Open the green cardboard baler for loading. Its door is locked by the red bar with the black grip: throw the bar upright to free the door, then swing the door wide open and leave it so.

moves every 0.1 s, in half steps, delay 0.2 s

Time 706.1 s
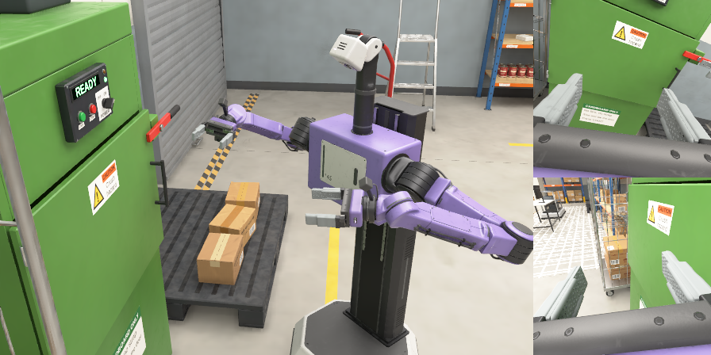C527 R446664647464507407408484535094e528699739 L525661530403507522521484597094e656687527

hold
R488496505508502498500
R469486515518508492500
R445476534533516482500
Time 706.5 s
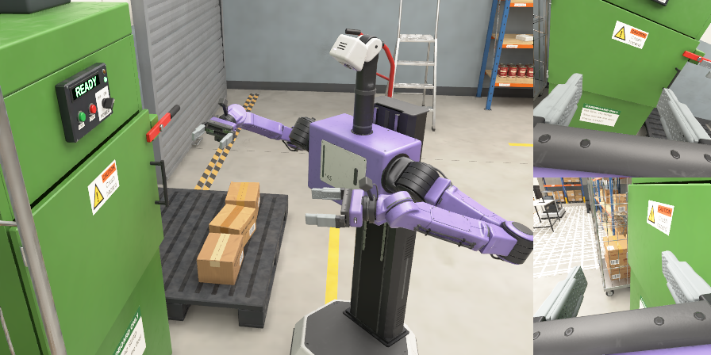C527 R446664647464507407408484535094e528699739 L525661530403507522521484597094e656687527

R425464553543524471500
R424460568541530459500
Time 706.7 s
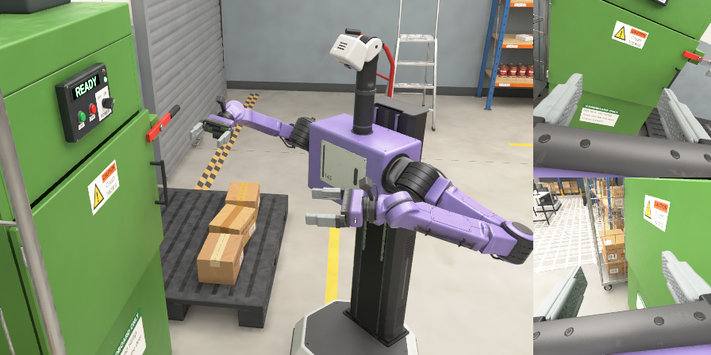C527 R441662650461518410408485537094e523692742 L525661530403507522521484597094e656687527

R432460574530538446500
R446466582518548439500
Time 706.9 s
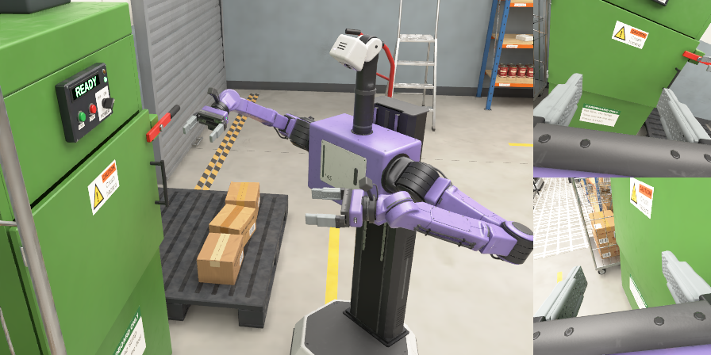C527 R435660654457531415410488541094e520687743 L525661530403507522521484597094e656687527

R458468589510554437500e459440496
R468472595506558439500e471446495
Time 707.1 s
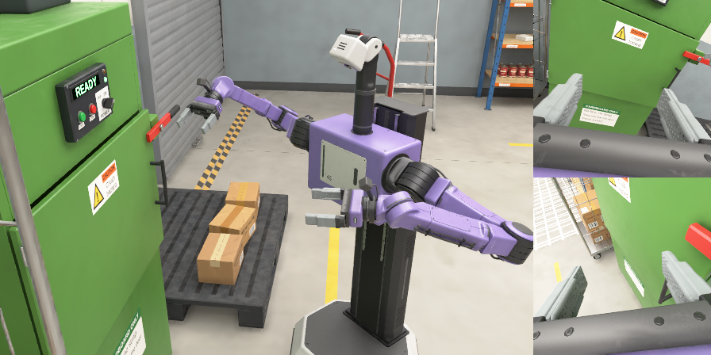C527 R429656661454546424414499551094e513679743 L525661530403507522521484597094e656687527

R477476599501560444500
R484478603498564446500
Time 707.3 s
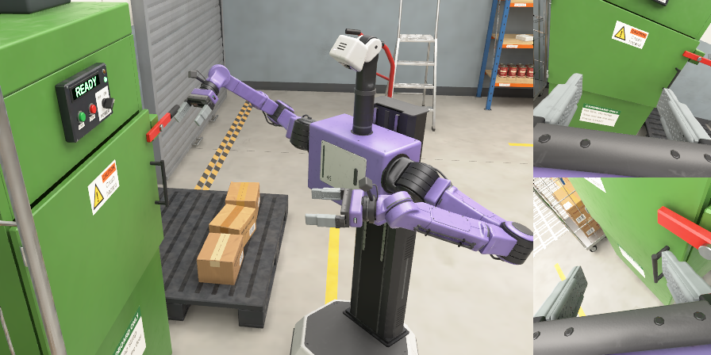C527 R425653671452560436429517569094e507671743 L525661530403507522521484597094e656687527

R491484607493566450500
R497488608488568455500
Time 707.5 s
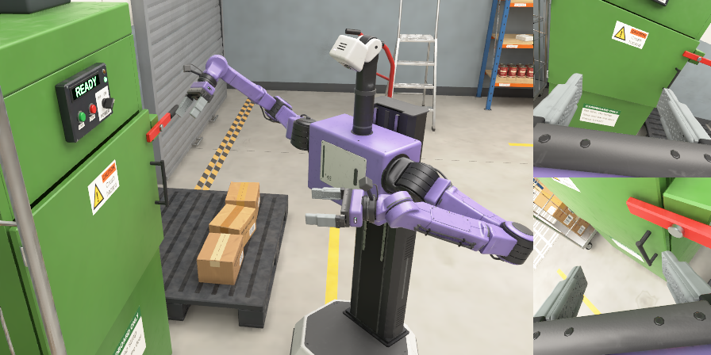C527 R423651680452568445448528580094e506668742 L525661530403507522521484597094e656687527

R500492607484570459494
R503494607480572462500
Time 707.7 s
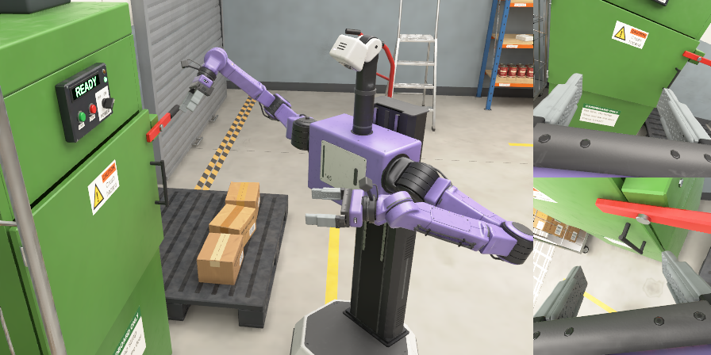C527 R423649690452574453470537588094e506666742 L525661530403507522521484597094e656687527

R506498606477574467496
R506502601474574472500e535494510
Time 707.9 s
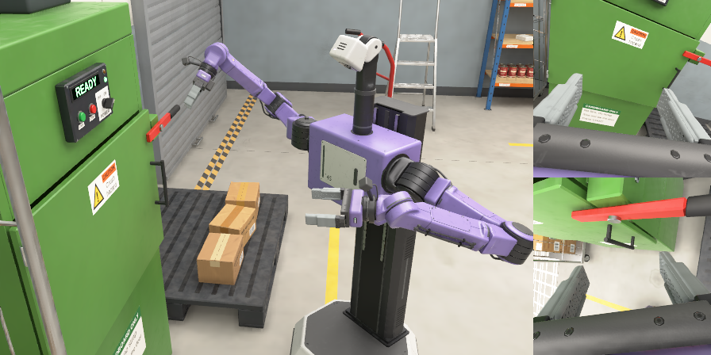C527 R423649697451576458489543590088e506665742 L525661530403507522521484597094e656687527

R504506596470574479496e535500510
R500510587466572483500e534510509
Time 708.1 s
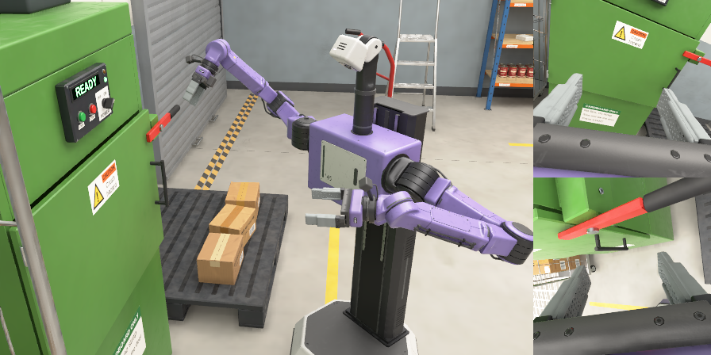C527 R423649707450578463515550586084e508664743 L525661530403507522521484597094e656687527

R498514579463572489496
R493516567460572494500
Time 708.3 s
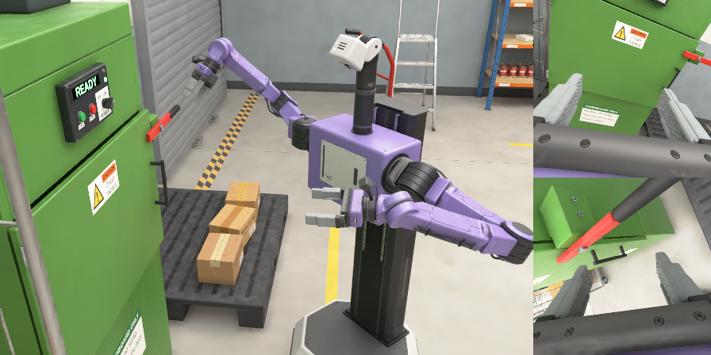C527 R424649716447578468537556574080e512664744 L525661530403507522521484597094e656687527

R486520559459570500496
R478522545455564507500
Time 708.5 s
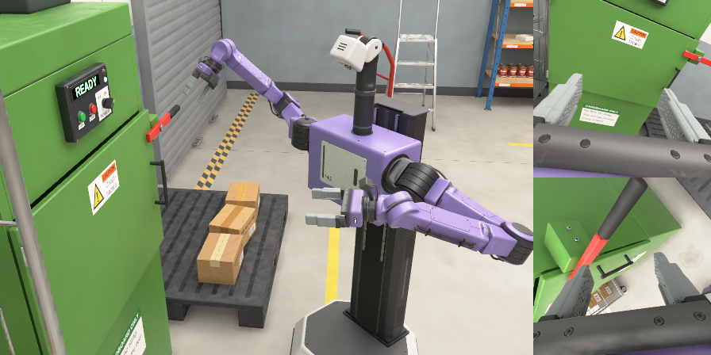C527 R423651724441576472558564551076e516668745 L525661530403507522521484597094e656687527

R471524532451554514500
R467524518453542520500
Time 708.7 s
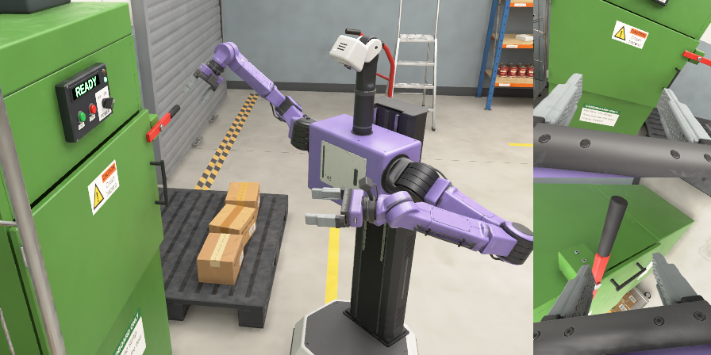C527 R422652728436572474564569534072e517670745 L525661530403507522521484597094e656687527

R470520509460530519500
R478512502472518514500
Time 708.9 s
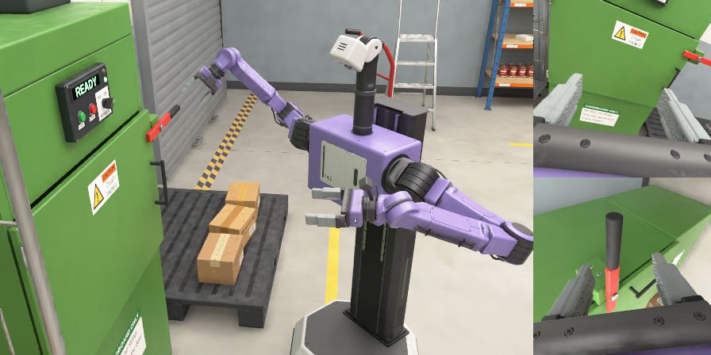C527 R418655731426563475563577507072e519680745 L525661530403507522521484597094e656687527

R489506499
hold
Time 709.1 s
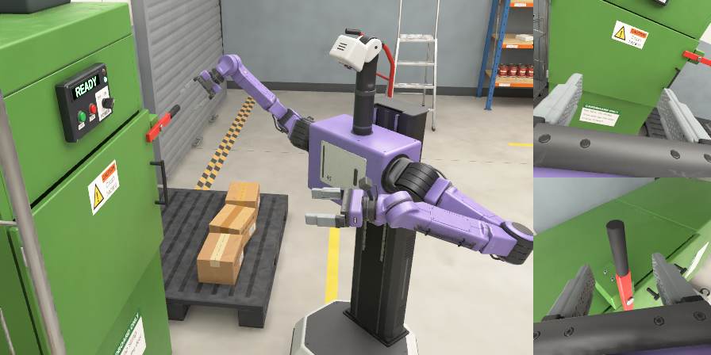C527 R416656731422557474560580496072e519683744 L525661530403507522521484597094e656687527

hold
hold
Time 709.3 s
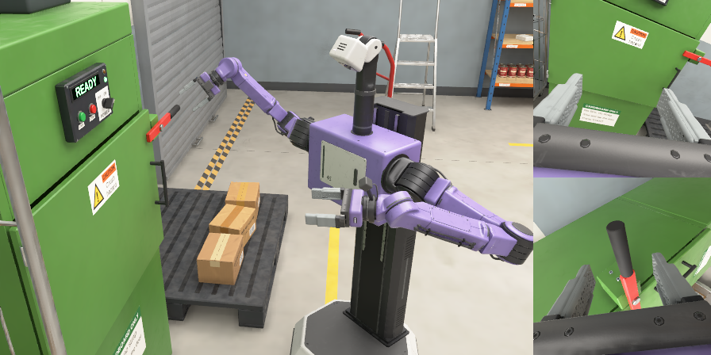C527 R415657731421555473558581492072e519686743 L525661530403507522521484597094e656687527

R483510493500500500496
R466522488500500500492
R447536480e480498496
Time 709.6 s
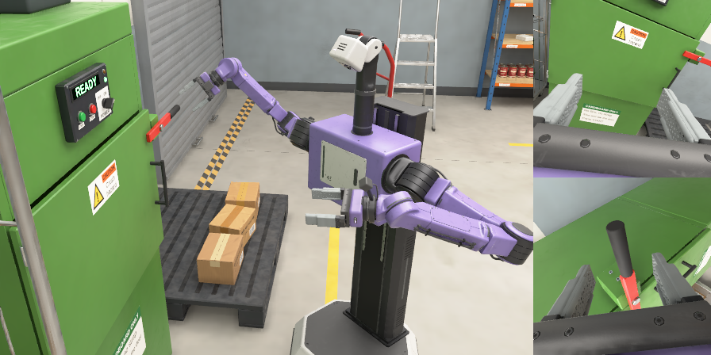C527 R415657731421555473558581492072e519686743 L525661530403507522521484597094e656687527

R438542480e478498495
R439542478e478498495
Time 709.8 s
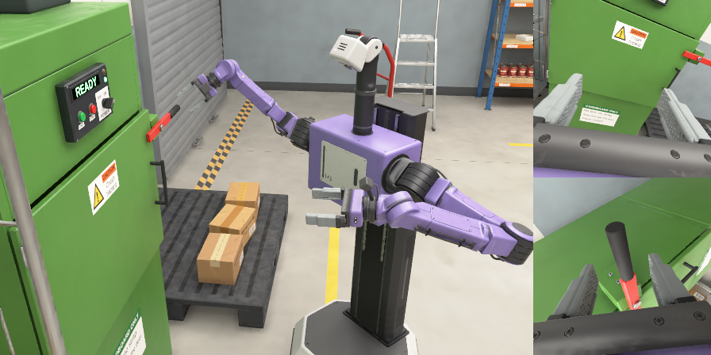C527 R410660729421555473558581492064e517686743 L525661530403507522521484597094e656687527

R446538482499500502496
R457530483
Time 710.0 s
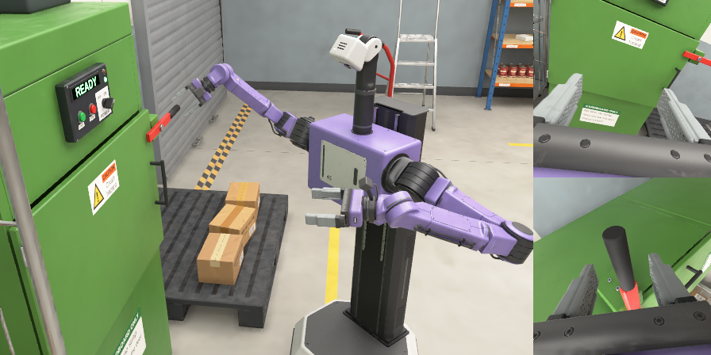C527 R406663728421555473559581492064e516685743 L525661530403507522521484597094e656687527

R466522488
R481512494
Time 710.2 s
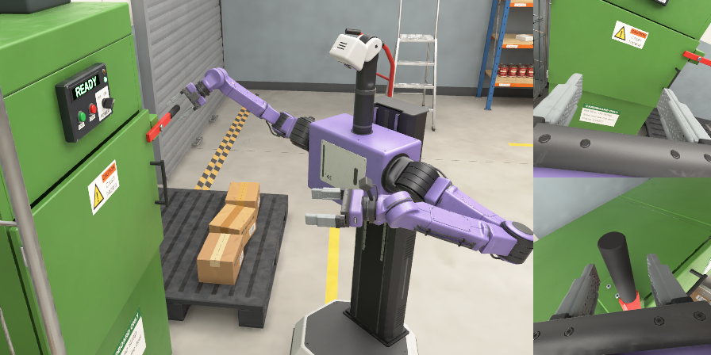C527 R401667726421555473558581492060e513685742 L525661530403507522521484597094e656687527

hold
R500500500
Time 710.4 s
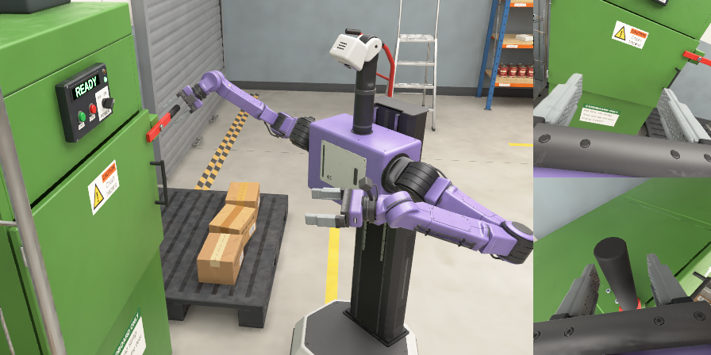C527 R398669725421554473558581492060e511685742 L525661530403507522521484597094e656687527

R500500500500500500460
R500500500500500500460
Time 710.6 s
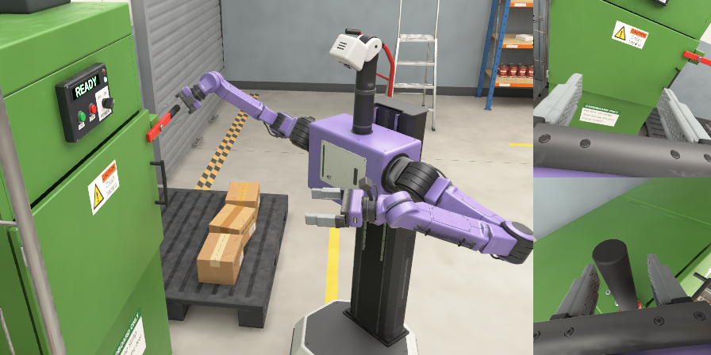C527 R397669725421554473558581492060e511686742 L525661530403507522521484597094e656687527

R500500500500500500460
R501500498500500500469
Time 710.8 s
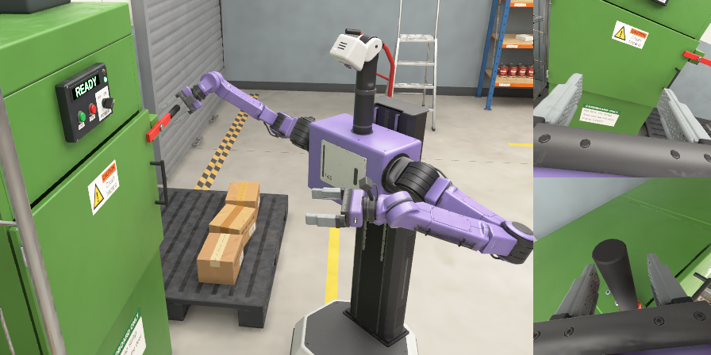C527 R397669725420554473558581492031e511686742 L525661530403507522521484597094e656686527

R503498499503500499500
R503482499513500498500
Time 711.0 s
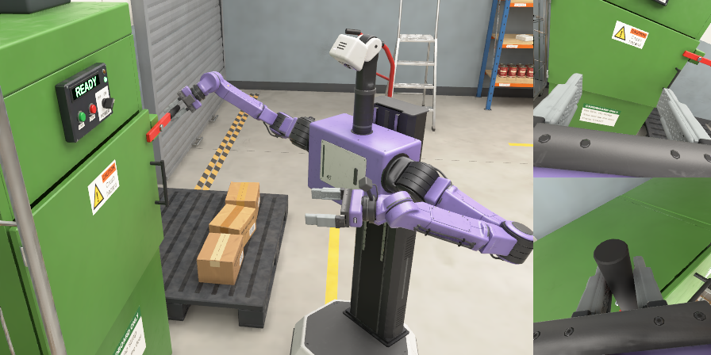C527 R397669725420554473558581492030e511685742 L525661530403507522521484597094e656686527

R503464499523500495500
R501442498537500495500
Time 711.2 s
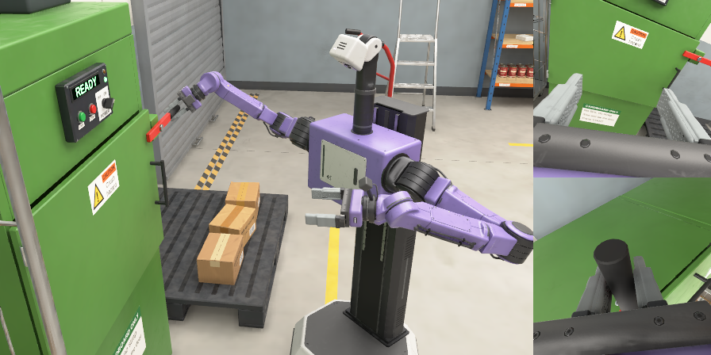C527 R397669725420554473558581493030e511685742 L525661530403507522521484597094e656687527

R501432494544498495500
R500426488546498496500
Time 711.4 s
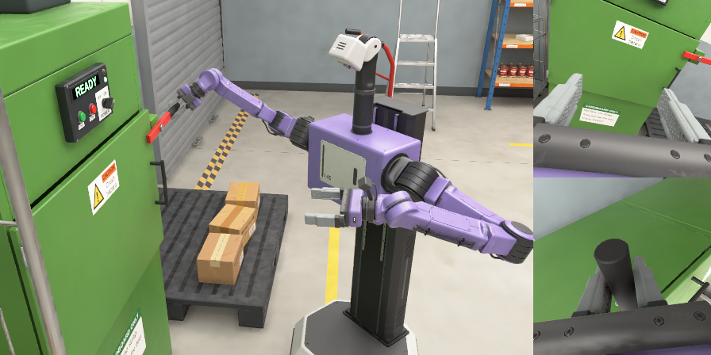C527 R397666725421558478559581499030e510683742 L524661530403507522521484597094e656687527

R500426484546498496500
R498428478546498496500
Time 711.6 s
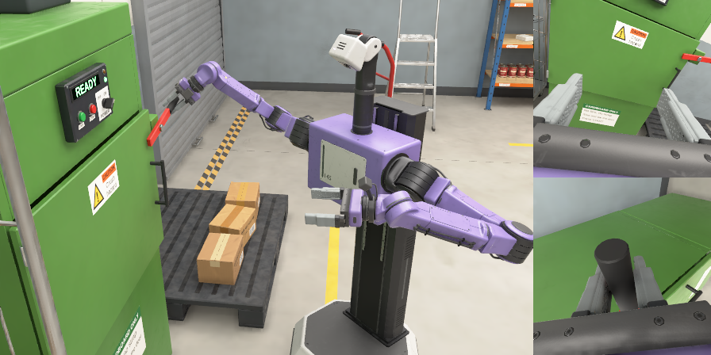C527 R397660725423562486561578510030e507678742 L524661530403507522521484597094e656687527

R498428474546498496500
R497430469545498497500
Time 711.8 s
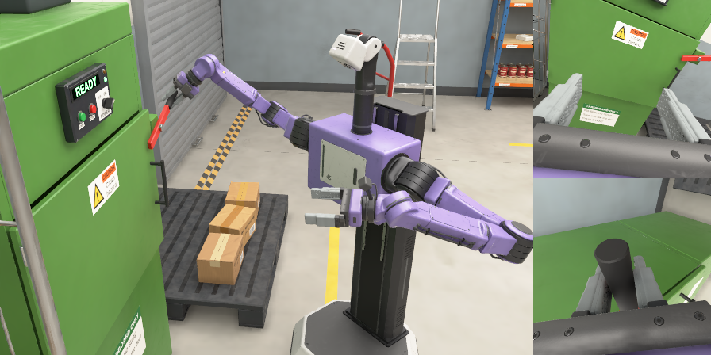C527 R397654724424565496563575521031e503673741 L524661530403507522521484597094e656686527

R495432463545496497500
R495436459546496496500
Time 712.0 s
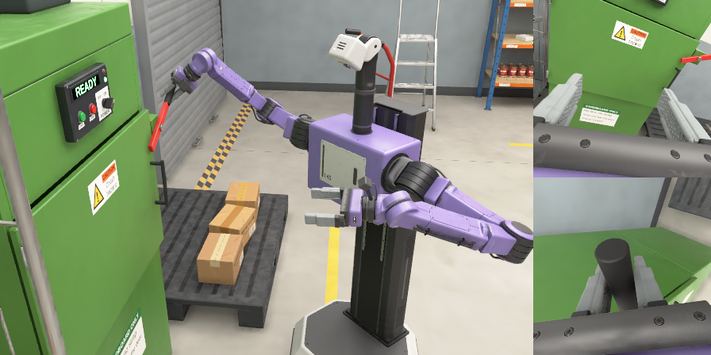C527 R397647721426567508565568533031e496668738 L524661531403507522521484597094e656687527

R494438453546496496500
R494442449546494496500
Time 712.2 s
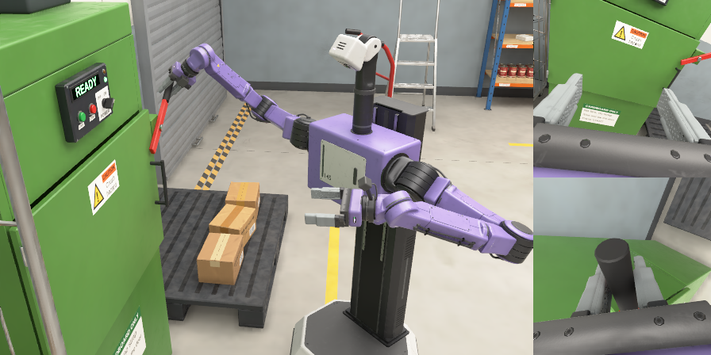C527 R397643719427566515566564540031e493666736 L524661531403507522521485597094e656687527

R492446443546492496500
R493452439546486496500
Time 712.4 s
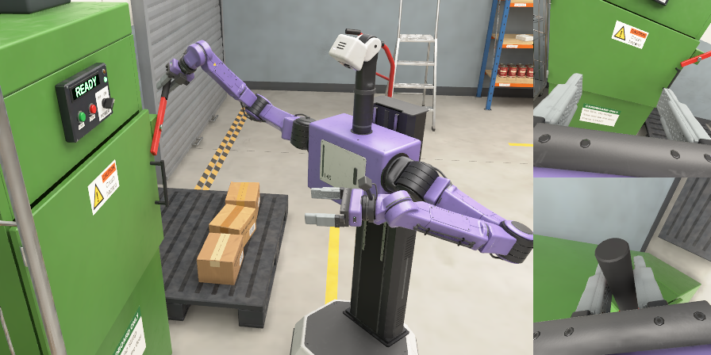C527 R396637715428564526567554551030e485663730 L524661531403507522521485597094e656687527

R492456436544482495500
R491462433544476495500
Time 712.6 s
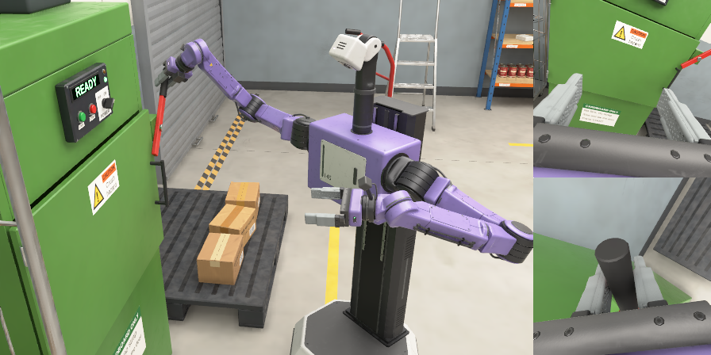C527 R396633711428561534567546558031e480662725 L524661531403507522521485597094e656687527

R489466432544474495500
R487472431544472495500
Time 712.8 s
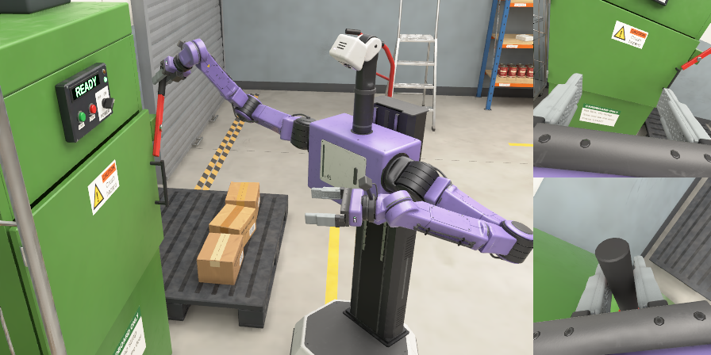C527 R395629706427557538564538567031e476661722 L525661531403507522521485597094e656687527

R487476431546474496500e485488478
R485480428546476500500
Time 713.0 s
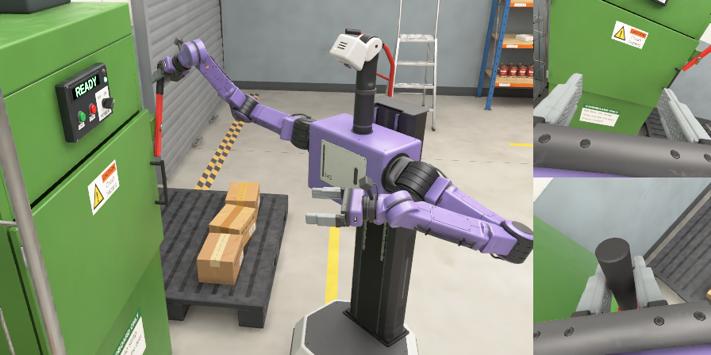C527 R394626701425552540560528575030e474660719 L525661531403507522521485597094e656687527

R484484425545478502500
R485490428542482503500
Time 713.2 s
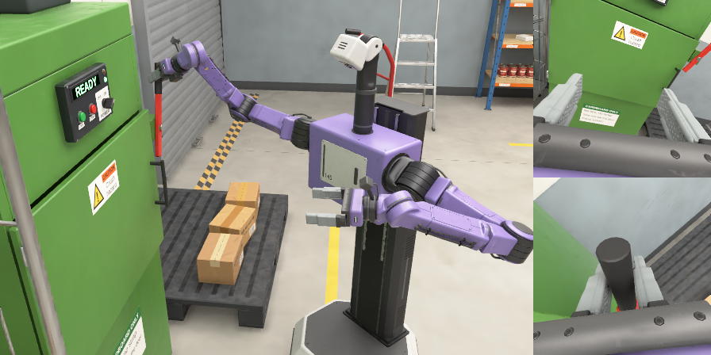C527 R394625697423549542557520580031e473659718 L525660531403507522521485597094e656687527

R486494435536486501500
R489498453524490502500
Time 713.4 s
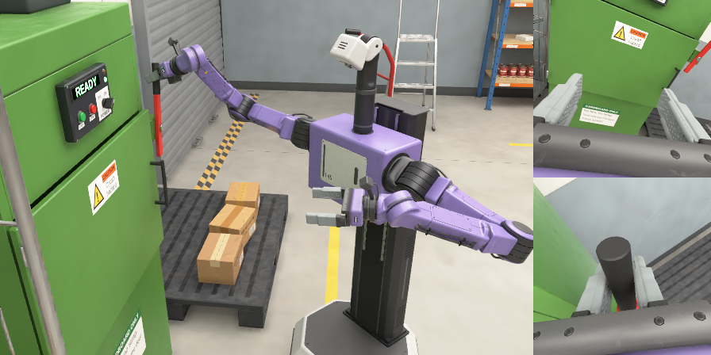C527 R393623691421542545552509585031e472658716 L525660531403507522521485597094e656687527

R491502470512492500500
hold
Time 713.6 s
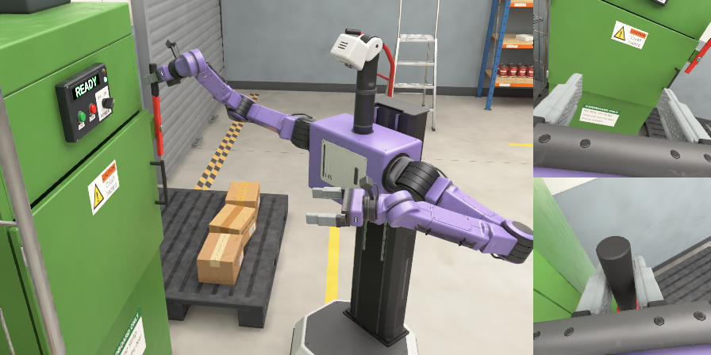C527 R392622687420536547550500586031e471658714 L525660531403507522521485597094e656687527

hold
hold
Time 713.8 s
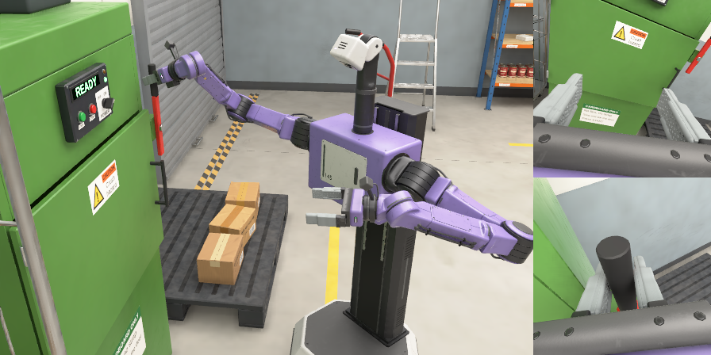C527 R392622685419535547550497587030e470657713 L525661531403507522521485597094e656687527

R495504488501496498522
R499504486
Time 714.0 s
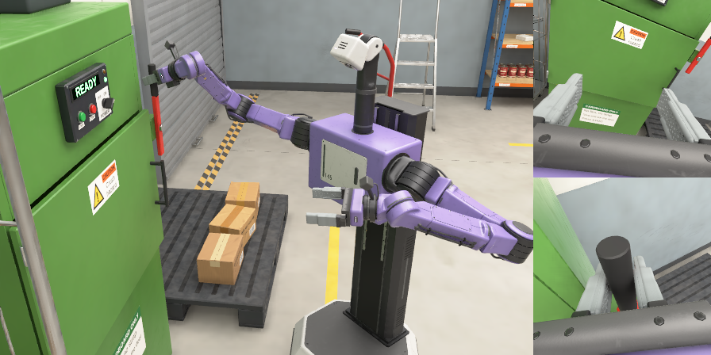C527 R392622685419535547549498587030e470657713 L525660531403507522521485597094e656687527

R517504482
R540504481498496499500
